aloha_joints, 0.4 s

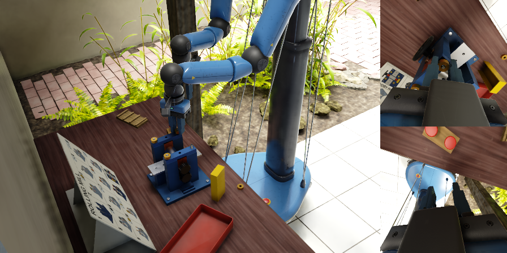R joints -30 6 100 0 -106 0, 418 -20 965, 0 0 -100, 50 -87 0, 35. L joints -3 20 83 0 -103 -143, 558 187 977, 0 0 -100, -56 83 0, 22. Torso joints 828. Base. Camera 987 1169 1778, -35 -72 -60, -87 48 -7
[-0.060, 0.355, 1.445, 0.003, -1.798, -2.492, 0.23, -0.525, 0.108, 1.746, -0.001, -1.857, 0.001, 0.37, 0.828, 0.000, 0.000, 0.000]

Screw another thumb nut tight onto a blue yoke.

[-0.060, 0.356, 1.443, 0.003, -1.797, -2.563, 0.17, -0.525, 0.108, 1.745, -0.001, -1.856, 0.001, 0.37, 0.827, 0.000, 0.000, 0.000]
